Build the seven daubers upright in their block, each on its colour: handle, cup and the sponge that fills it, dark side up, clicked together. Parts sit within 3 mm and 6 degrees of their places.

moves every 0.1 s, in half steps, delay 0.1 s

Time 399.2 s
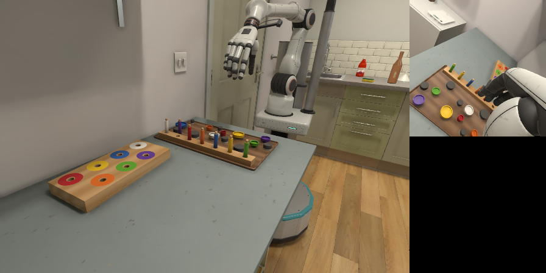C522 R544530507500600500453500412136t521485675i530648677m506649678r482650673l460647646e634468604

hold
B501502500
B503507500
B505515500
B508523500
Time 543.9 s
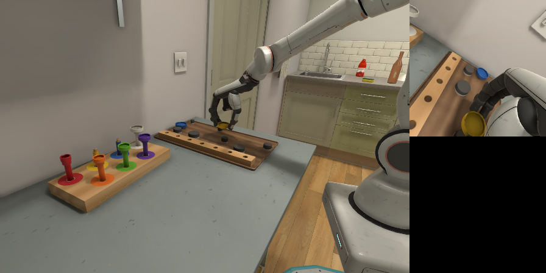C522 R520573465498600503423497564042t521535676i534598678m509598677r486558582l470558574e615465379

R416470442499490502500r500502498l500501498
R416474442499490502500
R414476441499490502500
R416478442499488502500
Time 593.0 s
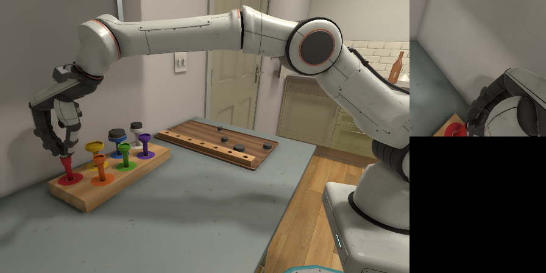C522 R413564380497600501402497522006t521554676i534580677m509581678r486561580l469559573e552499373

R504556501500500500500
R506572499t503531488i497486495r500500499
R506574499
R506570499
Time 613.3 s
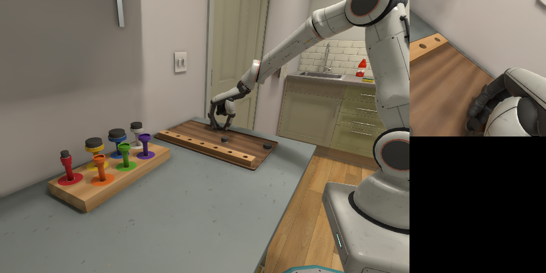C522 R521588496497600502414497551023t521543676i534588678m509588678r486557594l470555584e601475406

Rt500504500i500496500m500495500
Rt500504500i500496500m500495500
Rt500499500i500501500m500495500
Rt500503499i500499500m500499499
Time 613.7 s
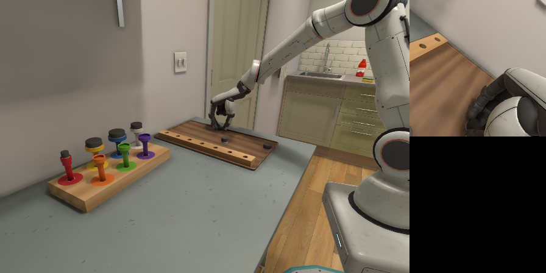C522 R521588497497600502414497551016t522546677i534584678m509584678r486557594l470555585e601475406

Rt501509497i499497499m500498498r500501497l501501497
R501496496t501512497i499495499m500497498r500500496l501501496
R497484488t500508498i499497499m500497499r500500496
R493472477t500508498i499496498m500496498r500500496l501501496
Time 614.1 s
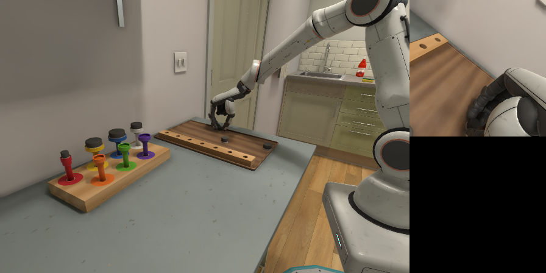C522 R521588496497600502414497551014t522548676i533584678m509584678r486557591l470556581e601475406

R481462452500498500500i499495498r500500496
R471458429t501510498i499494499m500494498r500500496l501501497
R462458415500496500500t501512497i499494499r500501496l500501497
R459462410500494500500t501513496i499493498m499493497r500501496l500500497
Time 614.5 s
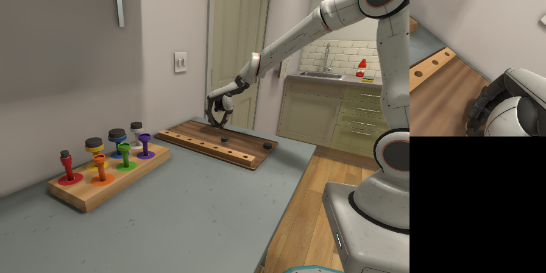C522 R516580485497600502413496550014t521548676i533584678m509583678r486557586l470557578e603471399

R456466407500494500500m499493497r499501496l500501497
R454468406497494500500t501513496r499501496l500501497
R451470406497492500500
R449472409497492500500
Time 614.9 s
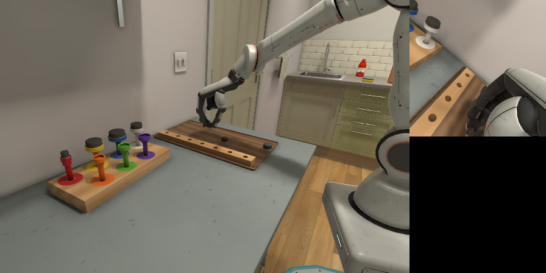C522 R507573464497600502411496546013t521548676i533583678m509583677r486558581l469559574e607467388

R448474411497492500500r500502499l500501499
R445474411499492502500
R442476412500492500500
R441478413498492499500r499502499
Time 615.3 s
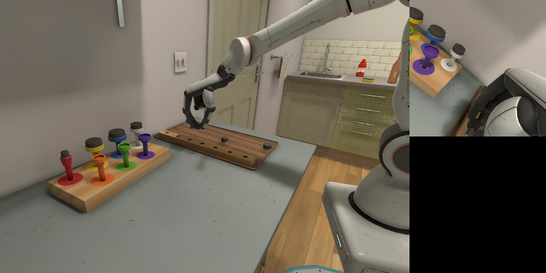C522 R495568445497600502409496541013t521548676i533583678m509583677r486560580l469560572e608466381

R438478414497492500500
R438478416499492502500
R436480417499490502500
R433482417499490502500
